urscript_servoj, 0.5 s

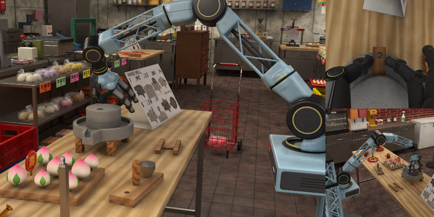R joints 15 42 15 75 -43 74 -163, 820 -230 164, -10 -51 -85, -99 9 6, 21, tips 0 -25 175, 30 95 177, 0 20 178, -30 95 176. Torso joints 378. Camera 312 1403 539, 17 -96 -22, -98 -18 3
servoj([0.2673, 0.7301, 0.2623, 1.3127, -0.7507, 1.2959, -2.8513])
rq_move(220)
set_thumb([0.000, -0.025, 0.175])
set_index([0.030, 0.095, 0.177])
set_middle([0.000, 0.020, 0.178])
set_ring([-0.030, 0.095, 0.176])
set_torso([0.378])

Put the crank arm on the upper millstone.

servoj([0.2691, 0.7374, 0.2655, 1.2982, -0.7459, 1.2977, -2.8638])
rq_move(245)
set_thumb([0.000, 0.000, 0.165])
set_index([0.030, 0.094, 0.177])
set_middle([0.000, -0.017, 0.158])
set_ring([-0.030, 0.094, 0.176])
